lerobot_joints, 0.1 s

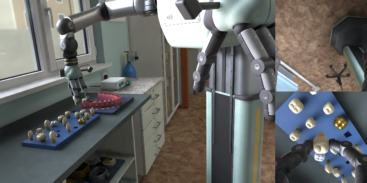R joints 93 74 -108 111 -75 -5 26, 431 -412 136, 1 1 -100, -18 98 0, 19, tips 0 -19 144, 23 85 142, 0 18 146, -23 81 144. L joints 2 129 -10 131 -58 25 -136, 353 433 312, 0 0 -100, 0 -100 0, 126, tips 0 76 145, 23 -74 147, 0 -74 147, -23 -74 147. Torso joints 789. Base. Camera 613 668 403, -41 -88 -24, -90 43 -7
{"right_j1.pos": 92.7, "right_j2.pos": 73.7, "right_j3.pos": -107.7, "right_j4.pos": 111.1, "right_j5.pos": -74.9, "right_j6.pos": -4.8, "right_j7.pos": 26.2, "right_grip.pos": 15, "right_thumb_x.pos": 0.0, "right_thumb_y.pos": -19.3, "right_thumb_z.pos": 144.4, "right_index_x.pos": 23.0, "right_index_y.pos": 85.4, "right_index_z.pos": 141.7, "right_middle_x.pos": 0.0, "right_middle_y.pos": 17.6, "right_middle_z.pos": 145.7, "right_ring_x.pos": -23.0, "right_ring_y.pos": 81.1, "right_ring_z.pos": 144.0, "left_j1.pos": 1.9, "left_j2.pos": 129.0, "left_j3.pos": -9.6, "left_j4.pos": 130.5, "left_j5.pos": -57.9, "left_j6.pos": 24.6, "left_j7.pos": -136.4, "left_grip.pos": 100, "left_thumb_x.pos": 0.0, "left_thumb_y.pos": 75.7, "left_thumb_z.pos": 144.9, "left_index_x.pos": 23.0, "left_index_y.pos": -74.1, "left_index_z.pos": 146.5, "left_middle_x.pos": 0.0, "left_middle_y.pos": -74.1, "left_middle_z.pos": 146.5, "left_ring_x.pos": -23.0, "left_ring_y.pos": -74.1, "left_ring_z.pos": 146.5, "t1.pos": 788.8, "forward.pos": 0.0, "left.pos": 0.0, "turn_left.pos": 0.0}

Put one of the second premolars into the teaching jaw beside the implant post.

{"right_j1.pos": 92.0, "right_j2.pos": 84.1, "right_j3.pos": -106.9, "right_j4.pos": 115.4, "right_j5.pos": -75.8, "right_j6.pos": -6.2, "right_j7.pos": 32.6, "right_grip.pos": 3, "right_thumb_x.pos": 0.0, "right_thumb_y.pos": -11.7, "right_thumb_z.pos": 142.0, "right_index_x.pos": 23.0, "right_index_y.pos": 80.7, "right_index_z.pos": 143.8, "right_middle_x.pos": 0.0, "right_middle_y.pos": 6.2, "right_middle_z.pos": 141.5, "right_ring_x.pos": -23.0, "right_ring_y.pos": 79.2, "right_ring_z.pos": 144.9, "left_j1.pos": 1.9, "left_j2.pos": 129.0, "left_j3.pos": -9.5, "left_j4.pos": 130.5, "left_j5.pos": -57.9, "left_j6.pos": 24.5, "left_j7.pos": -136.3, "left_grip.pos": 100, "left_thumb_x.pos": 0.0, "left_thumb_y.pos": 75.7, "left_thumb_z.pos": 144.9, "left_index_x.pos": 23.0, "left_index_y.pos": -74.1, "left_index_z.pos": 146.5, "left_middle_x.pos": 0.0, "left_middle_y.pos": -74.1, "left_middle_z.pos": 146.5, "left_ring_x.pos": -23.0, "left_ring_y.pos": -74.1, "left_ring_z.pos": 146.5, "t1.pos": 788.9, "forward.pos": -0.1, "left.pos": 0.1, "turn_left.pos": 0.0}
